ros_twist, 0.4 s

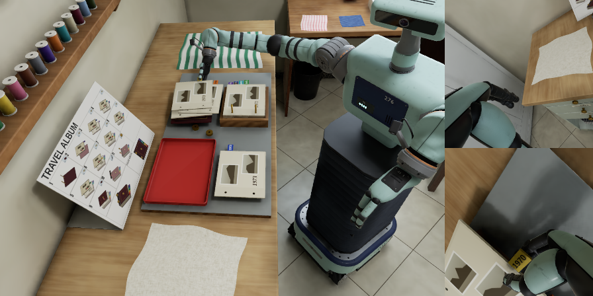R 404 -632 973, 72 69 -6, 3 -12 -99, 11, tips 14 29 104, 20 53 105, 5 52 105. L 497 259 1205, 0 0 -100, -100 0 0, 81, tips 13 10 103, 18 -89 104, 3 -90 105. Base. Camera 903 391 1798, -32 -58 -75, -82 56 -8

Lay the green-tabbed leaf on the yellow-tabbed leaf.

right_twist: {linear: {x: 0.000, y: -0.001, z: -0.004}, angular: {x: -0.02, y: 0.15, z: 0.00}}
right_gripper: {position: 0.018}
right_thumb: {thumb_x: 0.000, thumb_y: 0.000, thumb_z: 0.000}
right_index: {index_x: 0.000, index_y: -0.006, index_z: 0.000}
right_middle: {middle_x: 0.000, middle_y: -0.003, middle_z: 0.003}
left_twist: {linear: {x: 0.000, y: 0.000, z: 0.000}, angular: {x: 0.00, y: 0.00, z: 0.00}}
left_gripper: {position: 0.081}
left_thumb: {thumb_x: 0.000, thumb_y: 0.000, thumb_z: 0.000}
left_index: {index_x: 0.000, index_y: 0.000, index_z: 0.000}
left_middle: {middle_x: 0.000, middle_y: 0.000, middle_z: 0.000}
cmd_vel: {linear: {x: 0.000, y: 0.000}, angular: {z: 0.000}}
